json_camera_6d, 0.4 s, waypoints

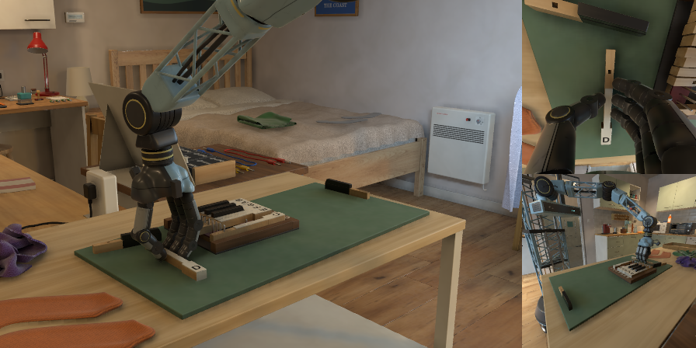R -185 146 1155, 6 95 29, 77 -23 60, 9, tips 0 -18 176, 30 14 178, 0 14 178, -30 14 178. Camera 473, 0 -97 -26
{"arm": {"position": [-0.185, 0.146, 1.155], "rotation": [-0.641, -0.189, 0.744, 0.765, -0.229, 0.602], "gripper": 0.009, "thumb": [0.000, -0.018, 0.176], "index": [0.030, 0.014, 0.178], "middle": [0.000, 0.014, 0.178], "ring": [-0.030, 0.014, 0.178]}}

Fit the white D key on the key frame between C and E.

{"arm": {"position": [-0.185, 0.134, 1.152], "rotation": [-0.641, -0.189, 0.744, 0.765, -0.229, 0.602], "gripper": 0.000, "thumb": [0.000, -0.008, 0.171], "index": [0.030, 0.008, 0.176], "middle": [0.000, 0.010, 0.176], "ring": [-0.030, 0.008, 0.176]}}
